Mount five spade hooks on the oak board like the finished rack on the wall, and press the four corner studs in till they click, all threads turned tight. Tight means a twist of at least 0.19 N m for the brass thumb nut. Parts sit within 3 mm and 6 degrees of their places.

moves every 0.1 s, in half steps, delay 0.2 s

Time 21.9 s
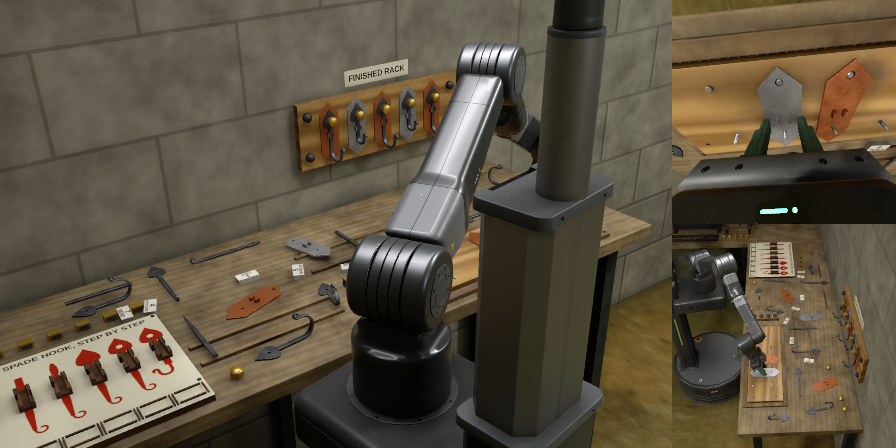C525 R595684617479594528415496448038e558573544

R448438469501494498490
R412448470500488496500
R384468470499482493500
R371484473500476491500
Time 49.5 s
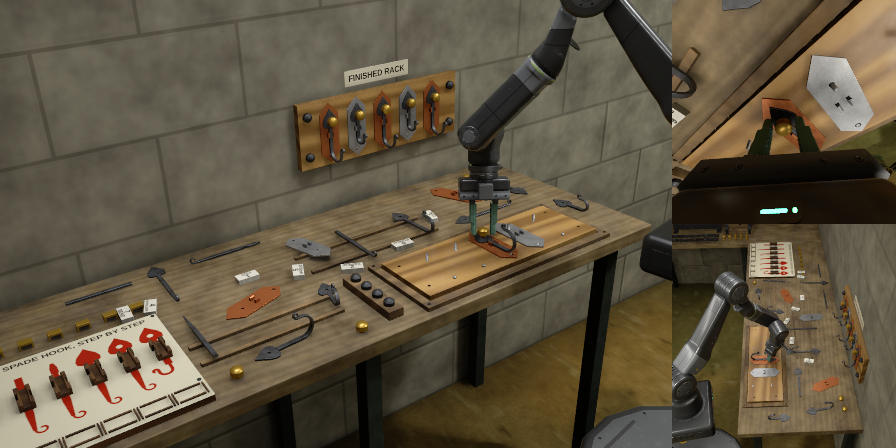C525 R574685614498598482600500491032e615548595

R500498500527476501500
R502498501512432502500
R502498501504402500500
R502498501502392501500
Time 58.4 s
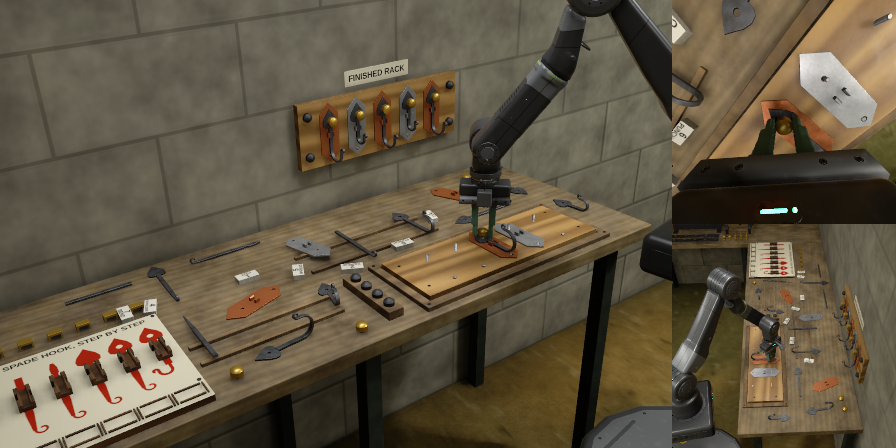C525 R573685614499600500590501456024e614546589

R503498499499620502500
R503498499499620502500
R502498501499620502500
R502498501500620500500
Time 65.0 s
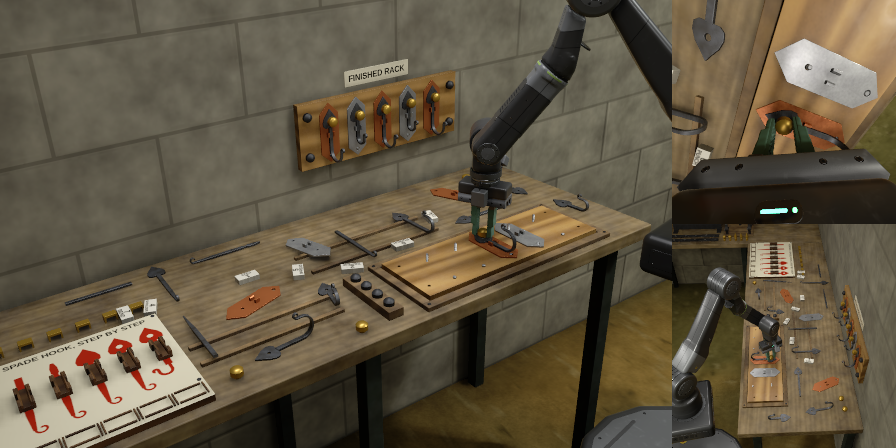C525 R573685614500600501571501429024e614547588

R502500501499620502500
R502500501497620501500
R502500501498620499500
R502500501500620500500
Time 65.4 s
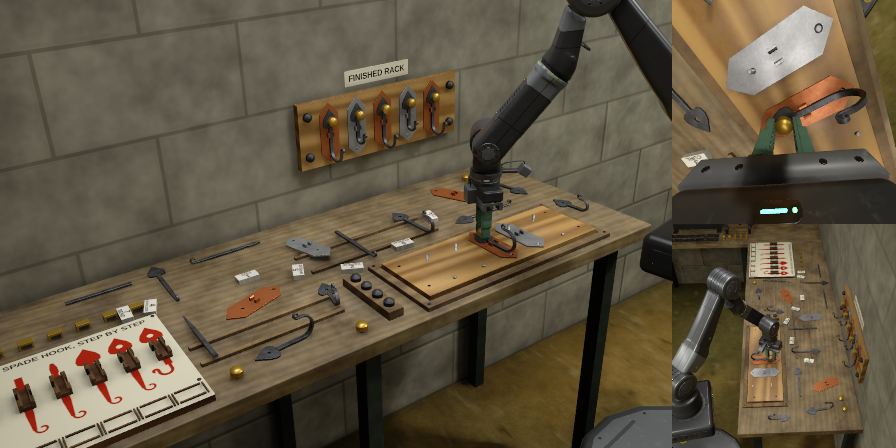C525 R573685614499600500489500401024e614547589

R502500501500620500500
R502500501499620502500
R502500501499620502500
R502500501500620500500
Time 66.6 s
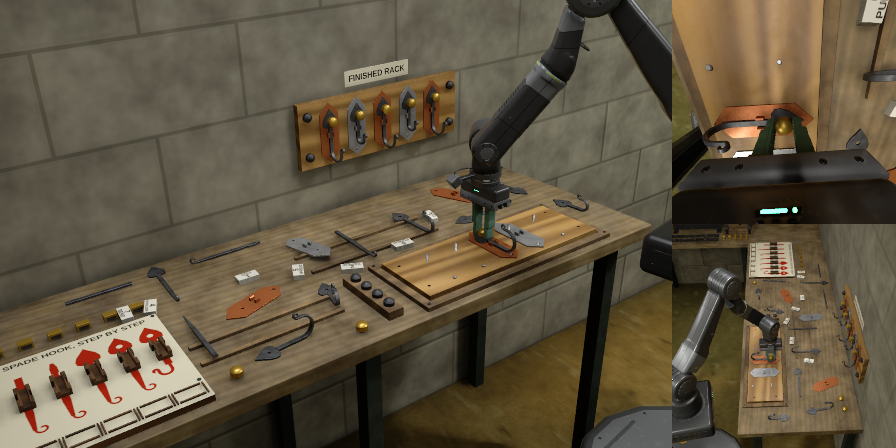C525 R573685614500600500467500594024e614547589

hold
R503498499500504500500
R502498501500492500500
R502498501500450500500
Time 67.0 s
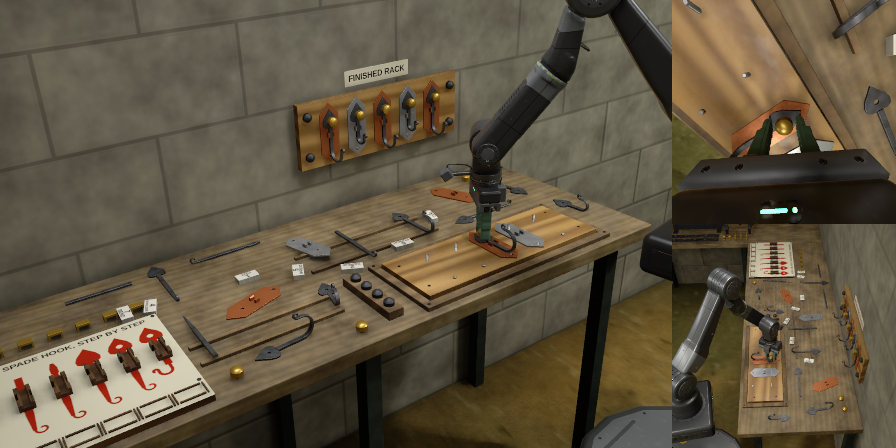C525 R573685613500600500498500600033e614547589

R503498499500404500500
R503498499500384500500
R503498499500380500500
R503498499500380500500
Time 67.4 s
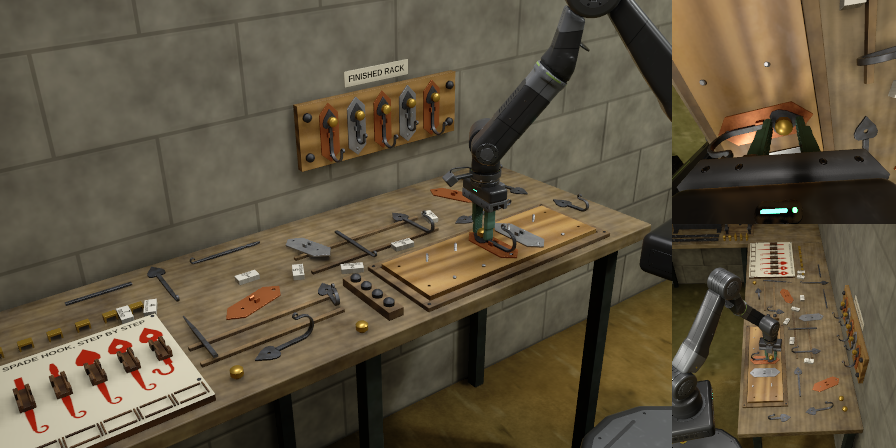C525 R573685614500600500443500582033e614547589

R502498501500380500500
R504498502500380500500
R504498500500380500500
R503498499500380500500
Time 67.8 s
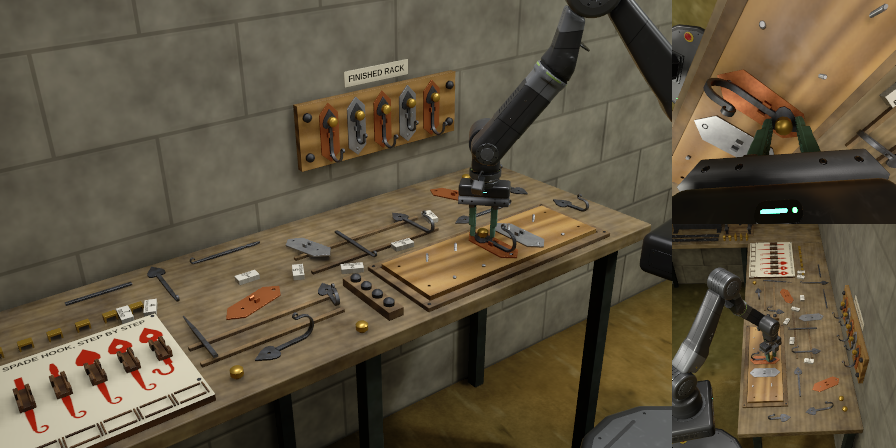C525 R573685614500600500400500507033e614547589

R503498499500380500500
R503498499500382500500
R503498499500382500500
R502498501500380500500
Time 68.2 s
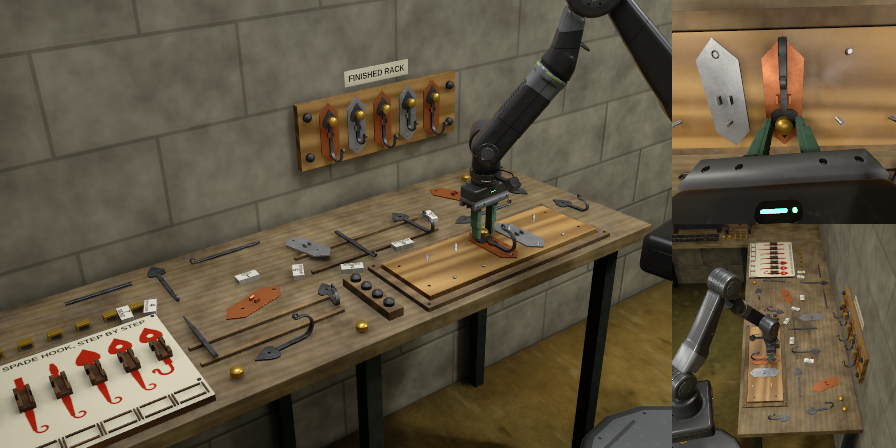C525 R573685614500600500432500426033e614547589

R502500501500380500500
R503500499500380500500
R503498499500380500500
R503498499502380501500
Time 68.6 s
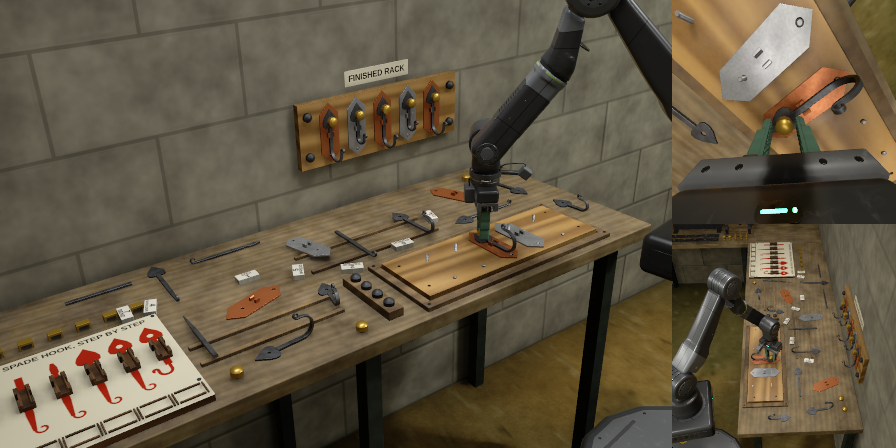C525 R573685614500600500515500401033e614547589

R502498501502380501500
R503498499500380500500
R503498499500380500500
R503498499500380500500
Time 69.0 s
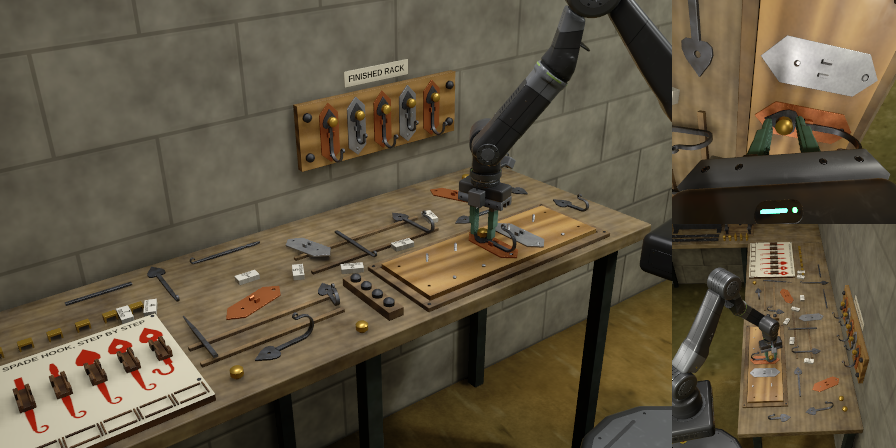C525 R573685614500600500587500450033e614547589

R503498499500380500500
R502498501500380500500
R502498501500380500500
R503498499502380501500
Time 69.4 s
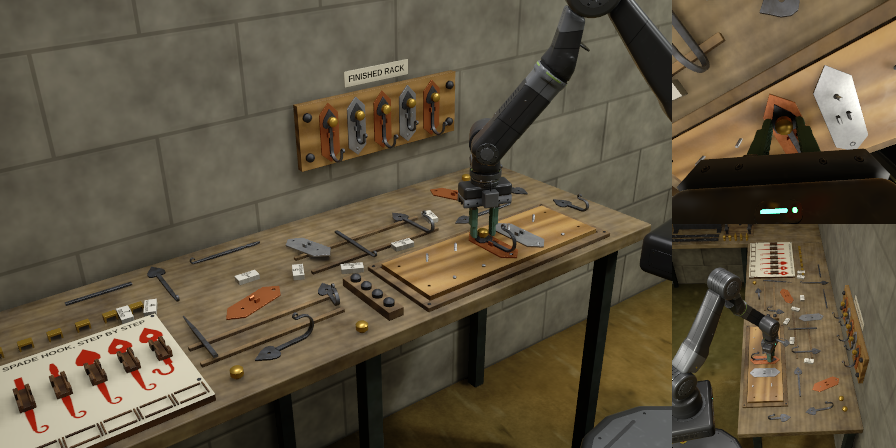C525 R573685614500600500593500537033e614547589

R503498499502390501489
R503498499500430500500
hold
hold
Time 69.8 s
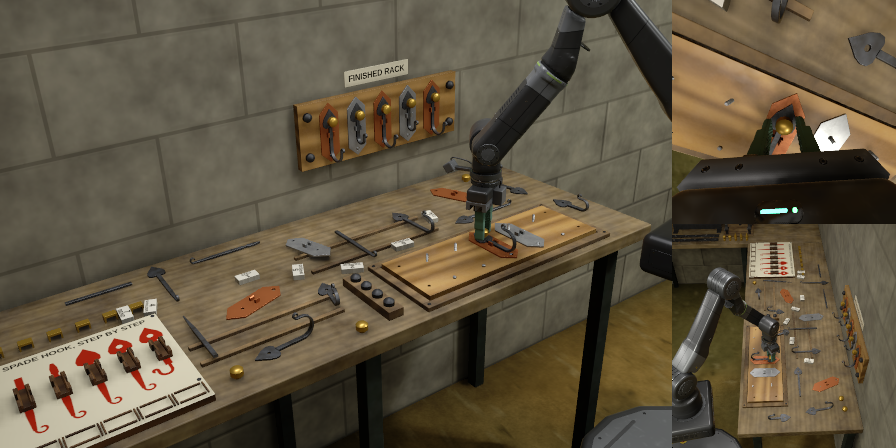C525 R573685613500600501543500590033e614547588

hold
hold
R502498501499500502497
hold
R503498499500500500500
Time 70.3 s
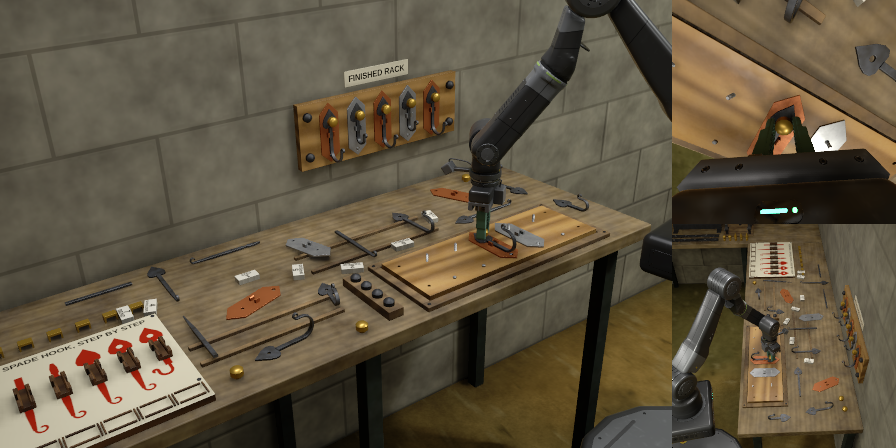C525 R573685614500600500542500591024e614547589

hold
hold
R503498499500550500500
R502498501500600500500
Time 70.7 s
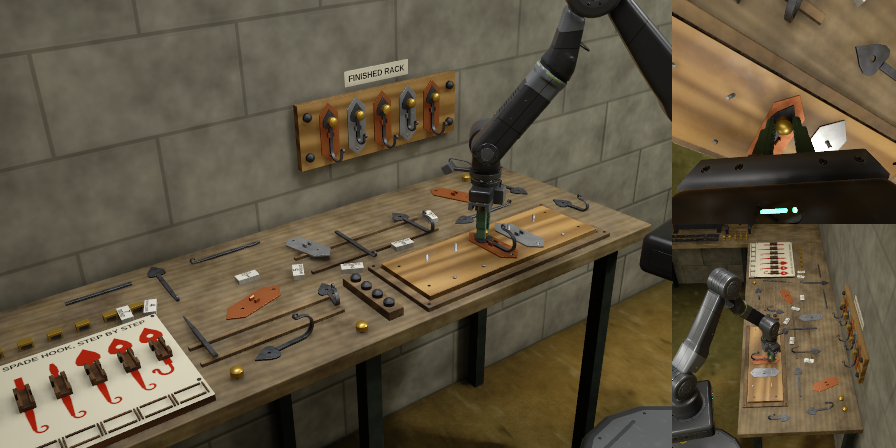C525 R573685614500600500542500591024e614547589

R502498501499618502500
R502498501499618502500
R503498499500620500500
R503498499500620500500
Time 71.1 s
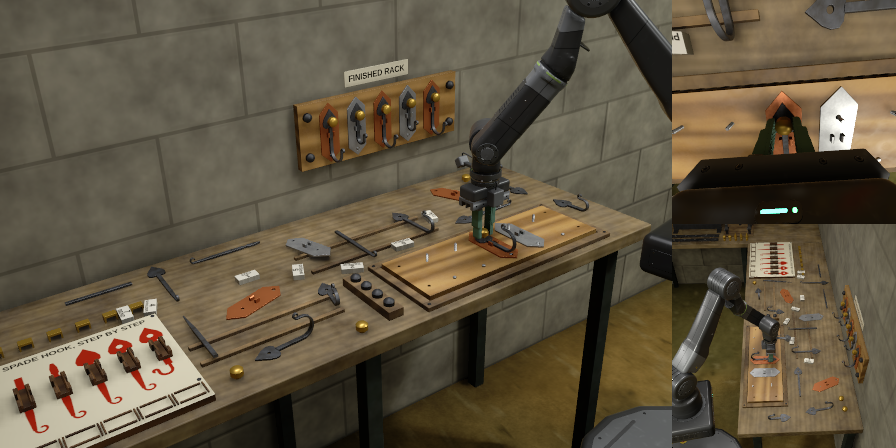C525 R573685614499600500594501533024e614547589

R503498499500620500500
R503498499500620500500
R502498501500620500500
R502498501499620502500
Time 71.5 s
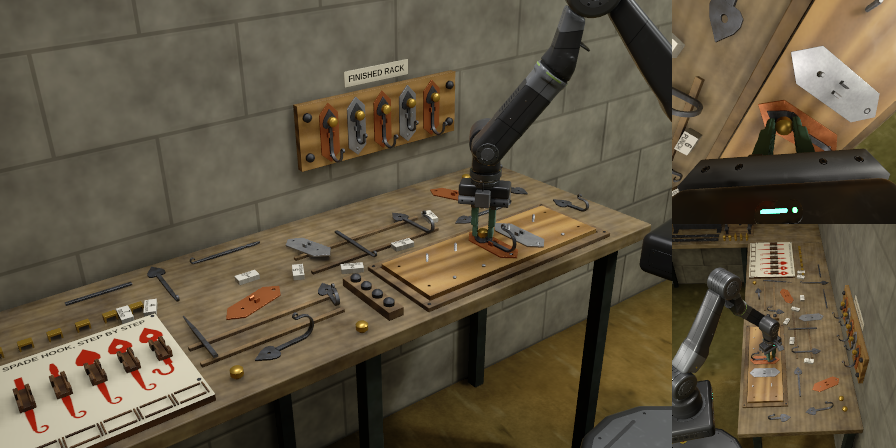C525 R573685614500600500584500446024e614547589

R502498501499620502500
R502498501500620500500
R502498501500620500500
R502498501499620502500
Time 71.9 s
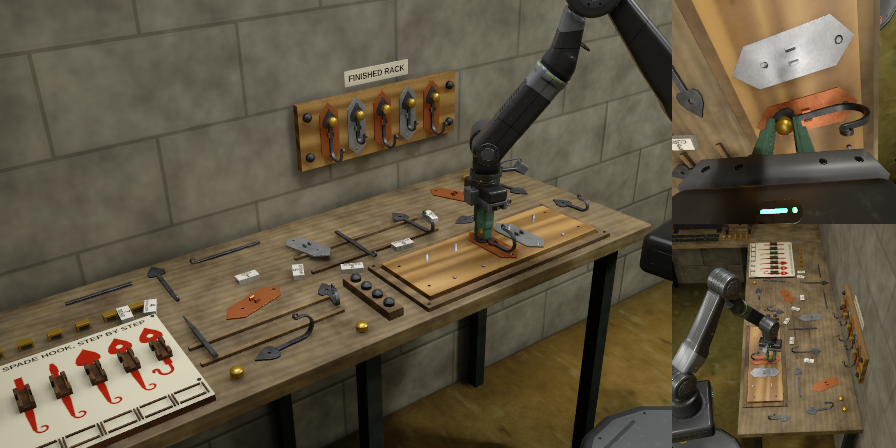C525 R573685614500600500511500401024e614547589

R502498501499620502500
R502498501500620500500
R502498501500620500500
R502498501499620502500
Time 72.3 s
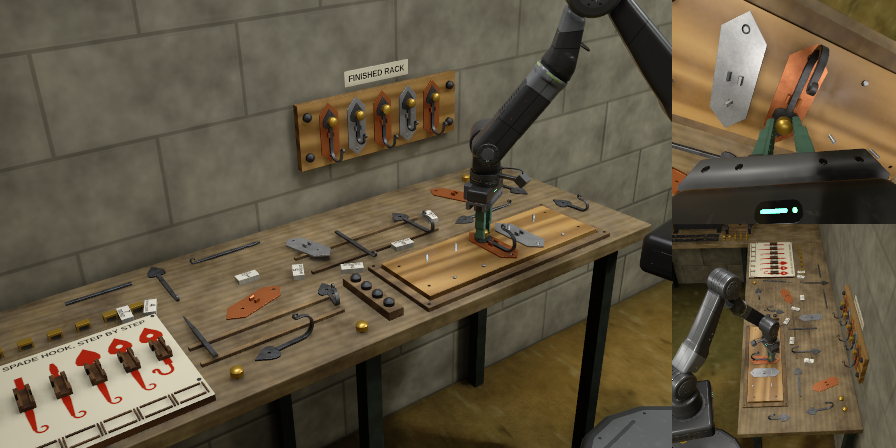C525 R573685613500600500429500430024e614547589

R502500501499620502500
R502500501500620500500
R502500501500620500500
R502500501499620502500
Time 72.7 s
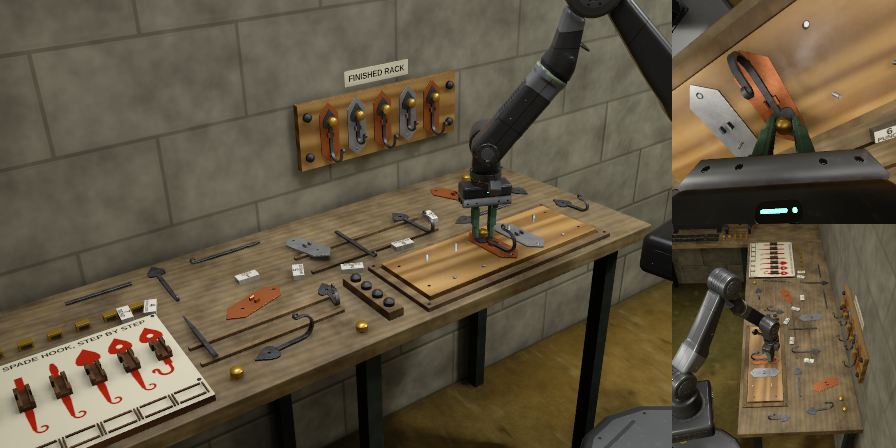C525 R573685613500600500401500511024e613547589

R502500501499620502500
R502500501500620500500
R502500501500620500500
R502500501500610500508
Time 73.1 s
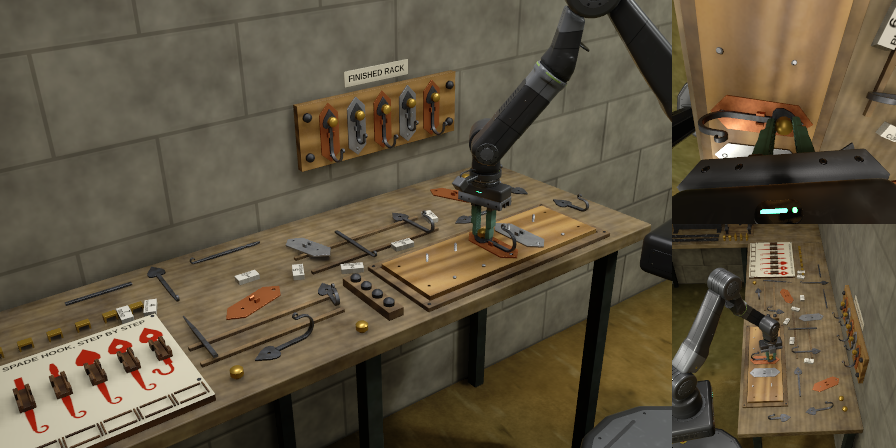C525 R573685613500600500447500585024e614547589

R502500501500570500500
hold
R502498501502504501500
hold
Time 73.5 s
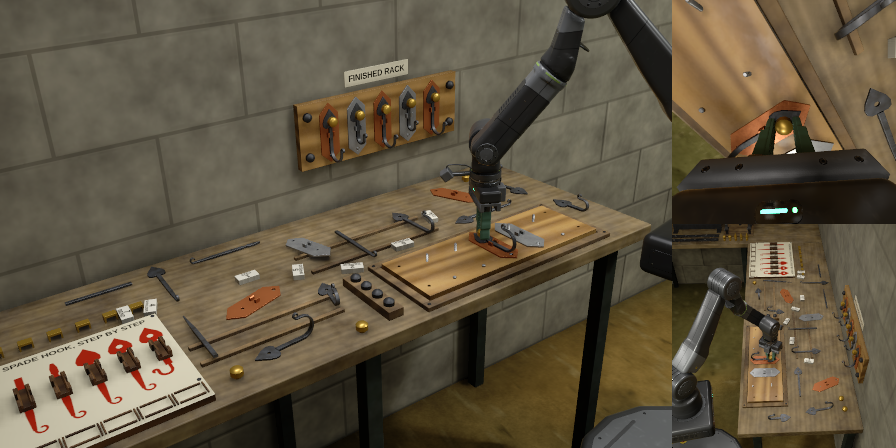C525 R573685613500600500498500600025e613547589

hold
R504500500500492500500
R504500500500454500500
R503498499500412500500
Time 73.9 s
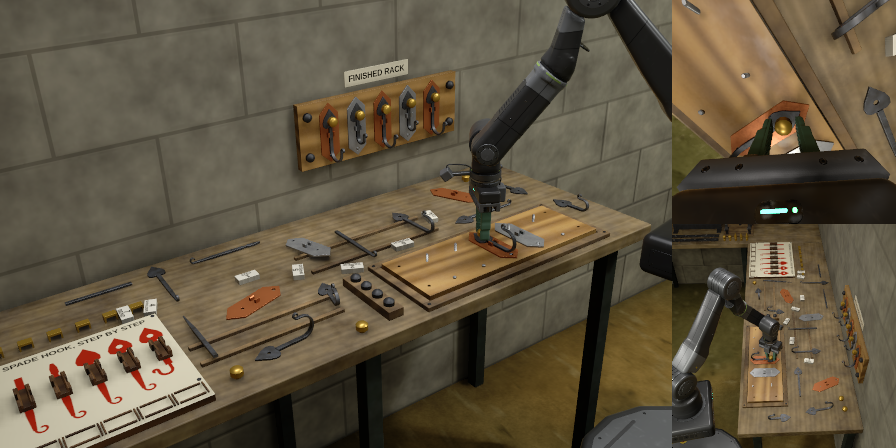C525 R573686614500600500496500600032e613547589

R503498499500394500500
R503498499500392500500
R503498499500390500500
R503498499500390500500
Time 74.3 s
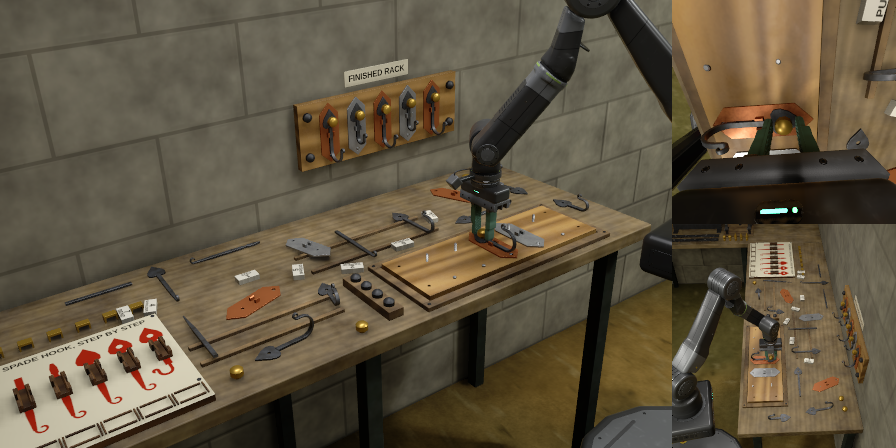C525 R573686614500600500431500572032e613547589

R503498499500390500500
R503498499500390500500
R502498501500390500500
R502498501500390500500
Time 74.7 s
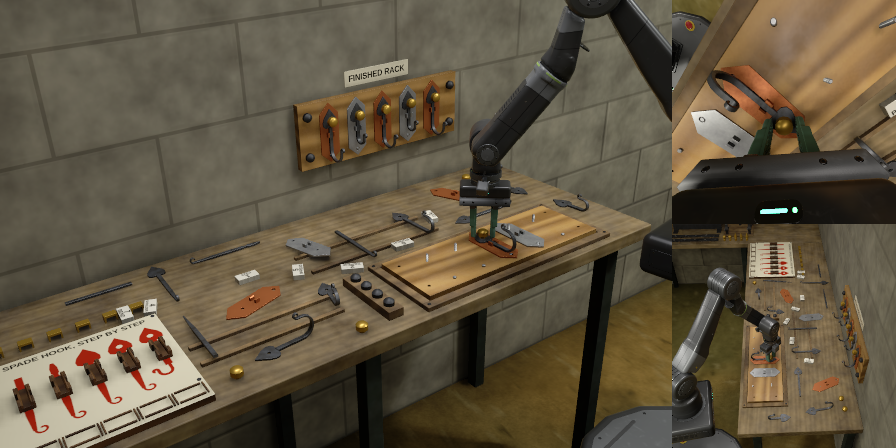C525 R573686613500600500400500498032e614547589

R503498499500390500500
R503498499500392500500
R503498499500392500500
R502498501502390501500
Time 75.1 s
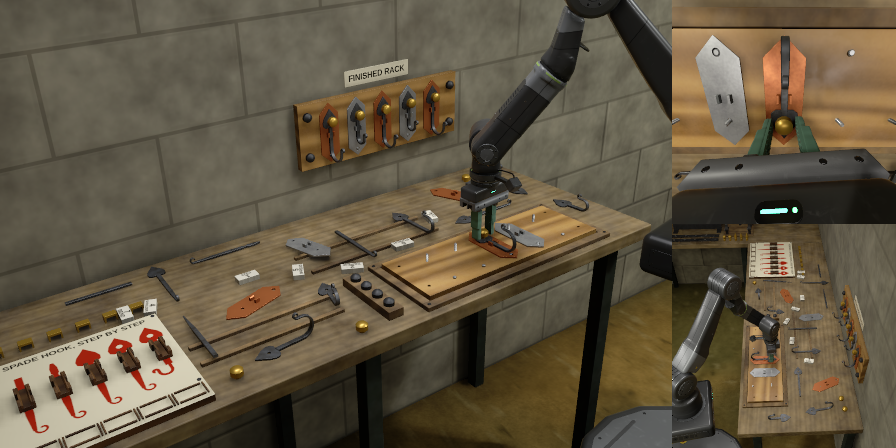C525 R573686614500600500433500426032e614547589

R502498501502390501500
R503498499500398500492
R503498499500436500500
R503498499500476500500
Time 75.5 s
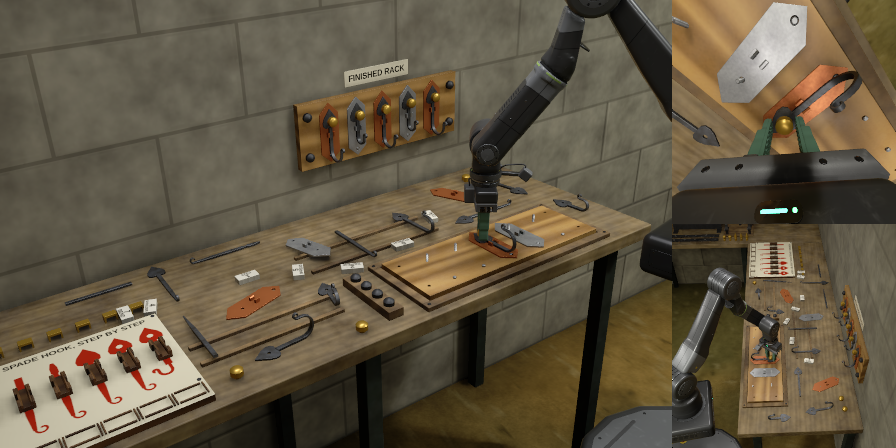C525 R573685614500600500507500400032e614547589

hold
R503498499500500500492
hold
R502498501500502500492
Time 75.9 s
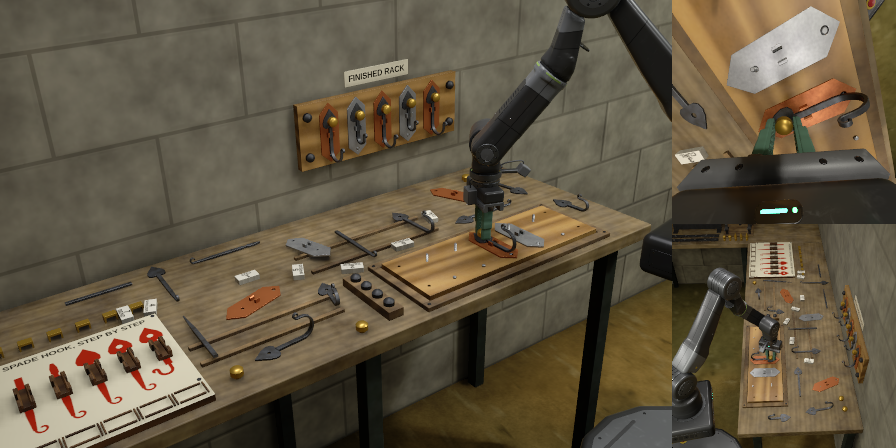C525 R573685613500600500517500401024e614547589

hold
hold
R502498501500542500500
R503500499500586500500
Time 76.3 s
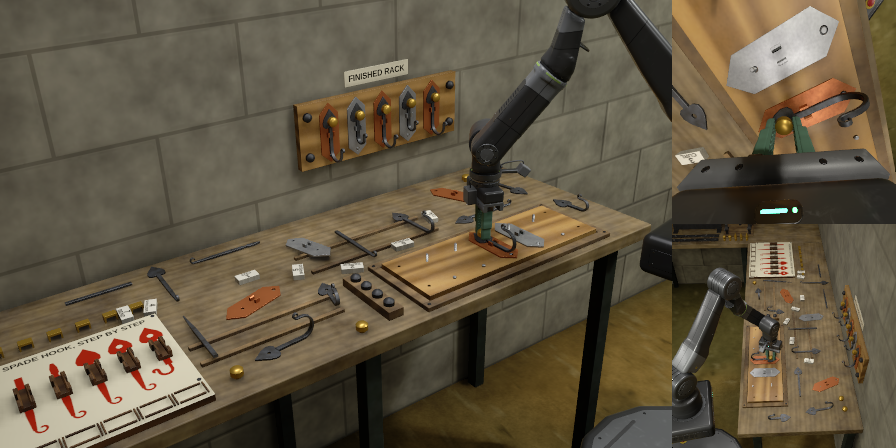C525 R573685613500600500516500401024e614547589

R503500499500604500500
R503500499499604502500
R502500501499604502500
R502500501500606500500
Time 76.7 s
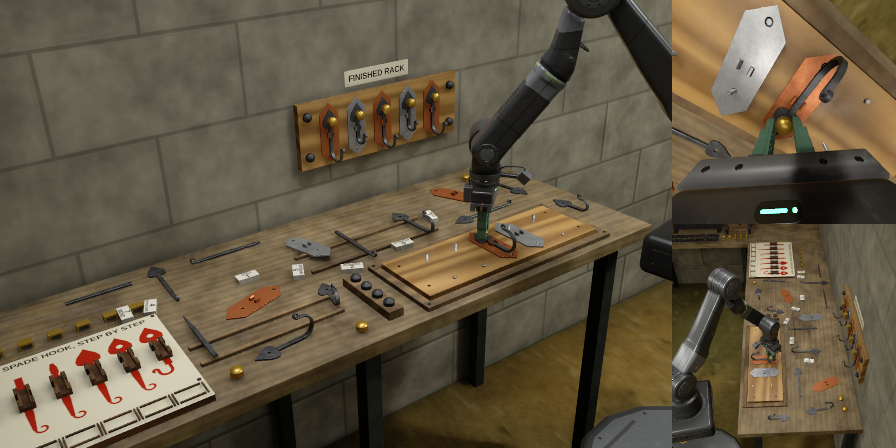C525 R573686614500600500449500414024e614547589

R503500499500606500500
R503500499500600500500
R503500499500576500500
R503500499500548500500
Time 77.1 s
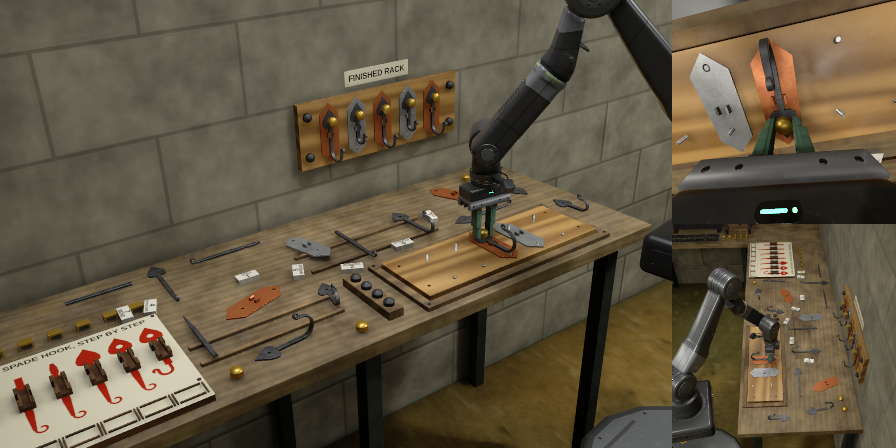C525 R573686614500600500403500474024e613547589

R502500501500528500500
R502500501500516500500
R502500501500512500500
R503500499499512502500
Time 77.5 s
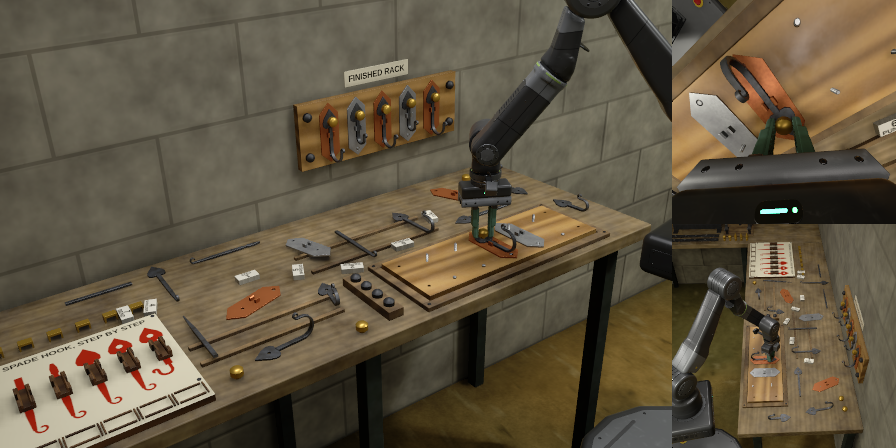C525 R573686614500600500400500500024e613547589

R503500499499512502500
R502498501500510500500
R502498501500510500500
R502498501500512500500
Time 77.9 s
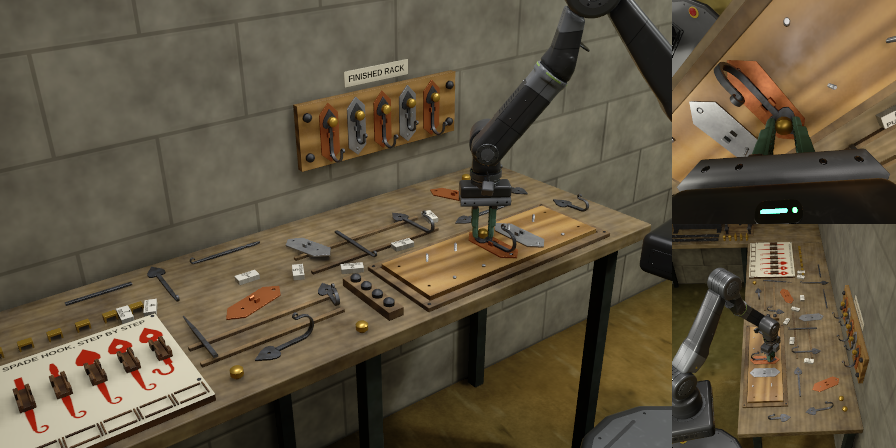C525 R573686614500600500400500509024e614547589

R503498499500512500500
R503498499502512501500
R503498499502512501500
R503498499500512500500
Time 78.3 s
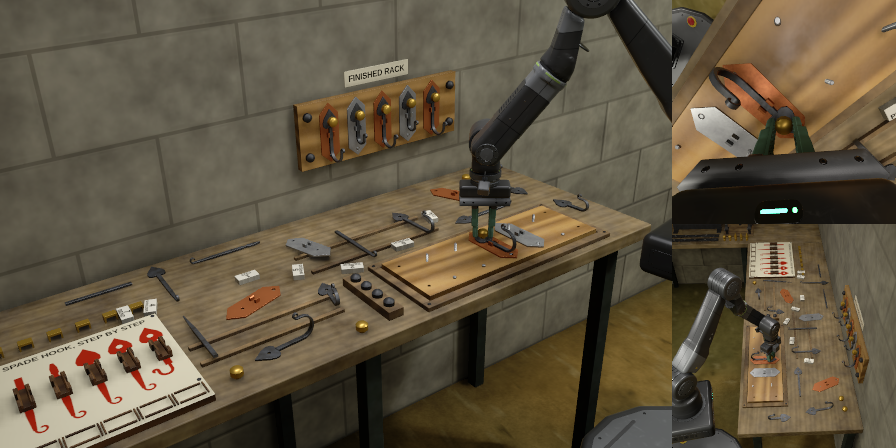C525 R573686614500600500402500517024e613547589

R503498499499512502500
R503498499499512502500
R503498499500512500500
R503498499500512500500
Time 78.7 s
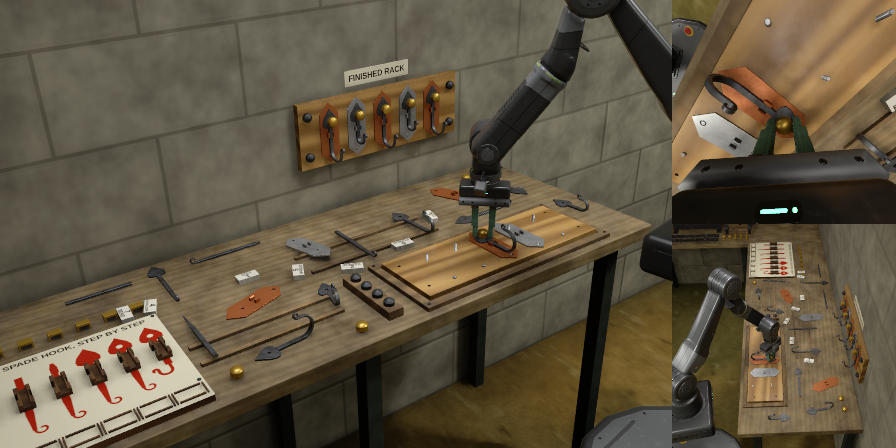C525 R573686614500600500403500526024e614547589

R503498499500512500500
R503498499500514500500
R503498499500522500500
R503498499499530502500
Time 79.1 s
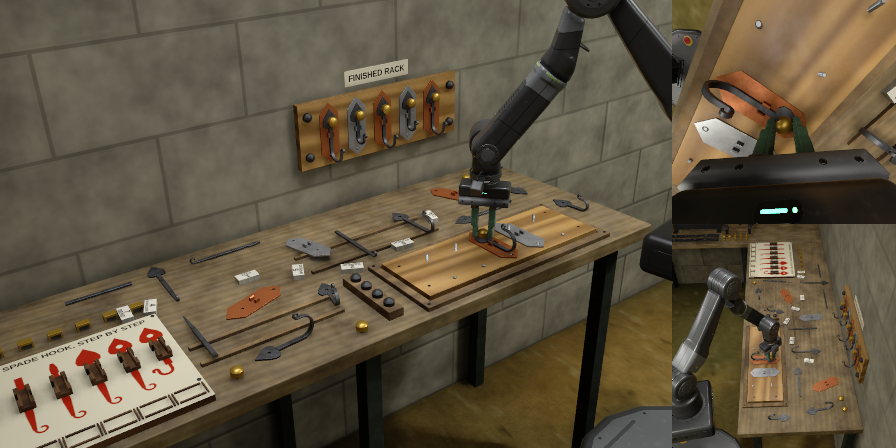C525 R573686614500600500406500534024e613547589

R503498499499536502500
R503498499500536500500
R503498499500536500500
R503498499500536500500
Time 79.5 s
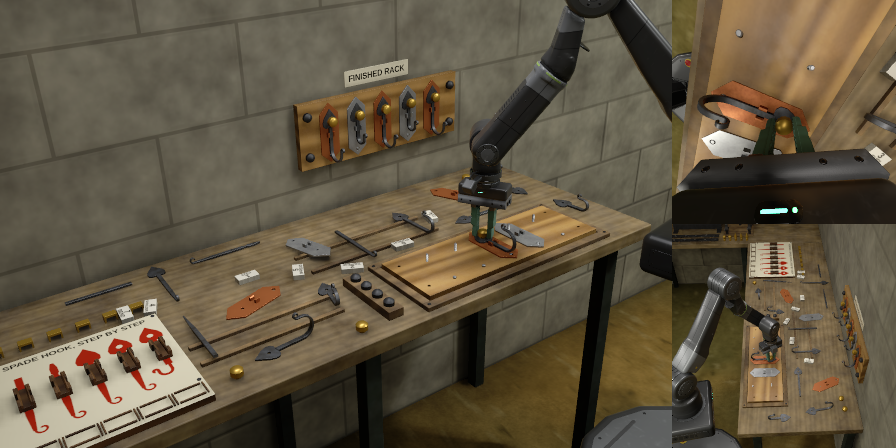C525 R573686614500600500417500556024e614547589

R503498499500500500500
hold
hold
hold
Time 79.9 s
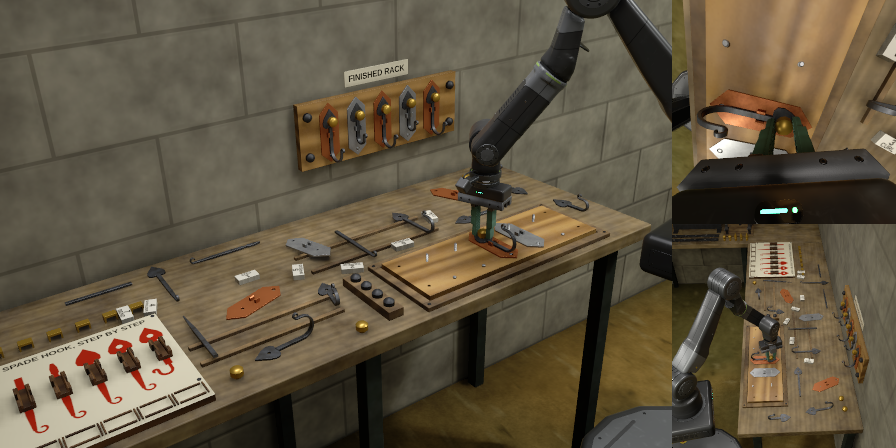C525 R573686613500600500421500561024e613547589

hold
R503498499500502500500
R503498499500524500500
R503498499500550500500
R502498501500564500500
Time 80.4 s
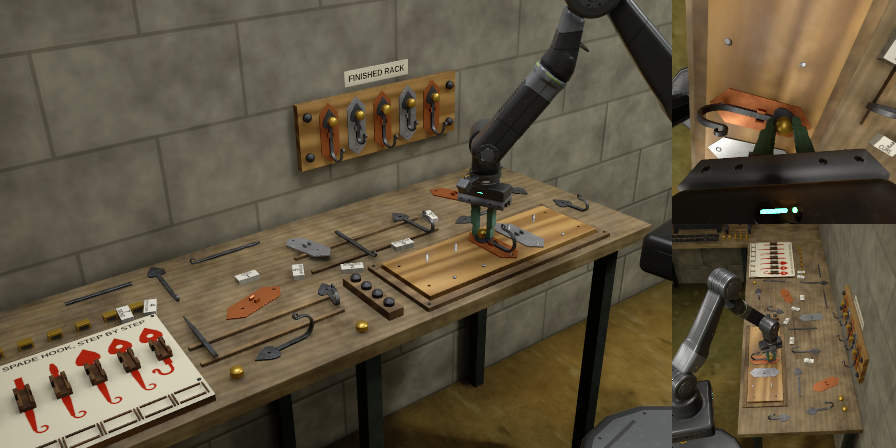C525 R573686613500600500425500566024e613547589

R504498502500566500500
R503498499499564502500
R503498499501558503517
R503498499500536500500
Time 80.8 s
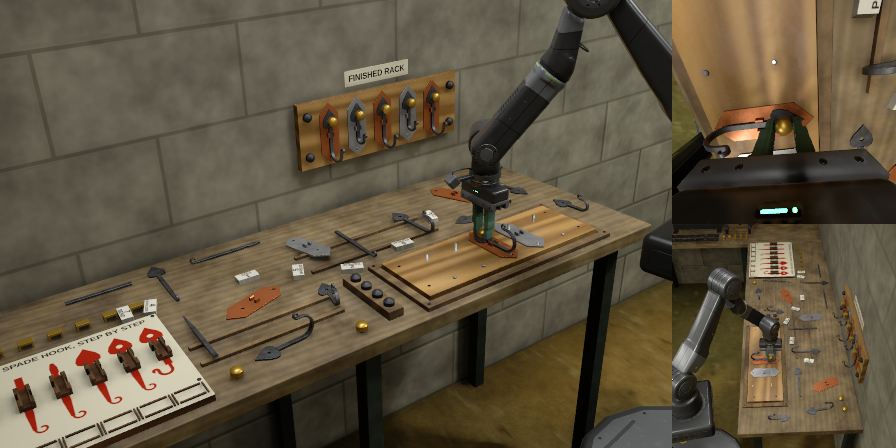C525 R573686613500600500463500593024e613547589

hold
hold
R503498499
hold
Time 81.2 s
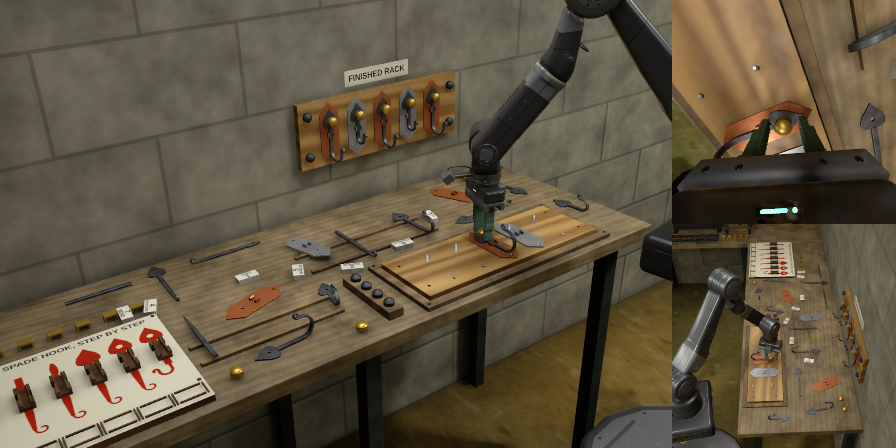C525 R573686614500600500478500598041e613547589

hold
R503484499
R504464502500498500500
R503436511502486501500
R501416530502470501496
R502416567502438501500
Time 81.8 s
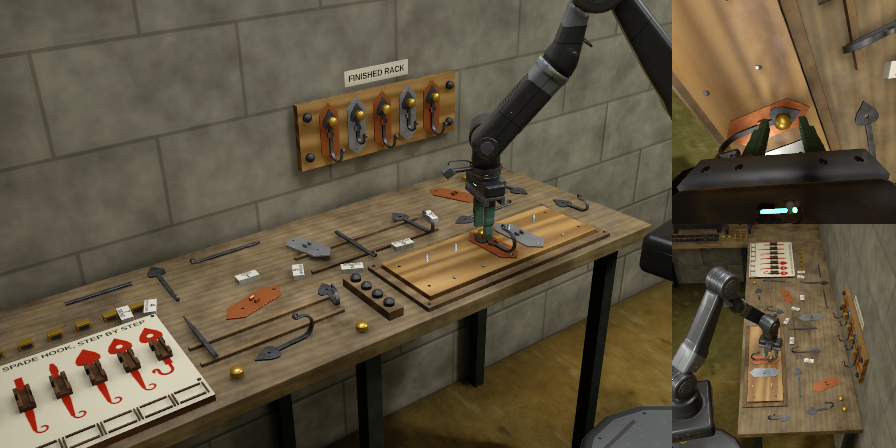C525 R573678615500600501474499597041e618543588

R501430601502410501500
R501456622502396501500
R501476631504394502500
R502490633505394503500
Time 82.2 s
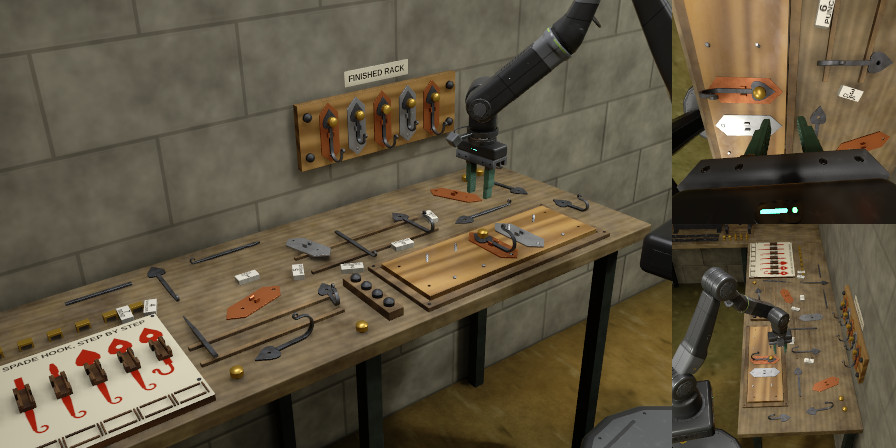C525 R573664634498600501425498566037e626538597

R502496633506392501500
R502504633507392499500
R500512632507394499500
R500528628509394500500
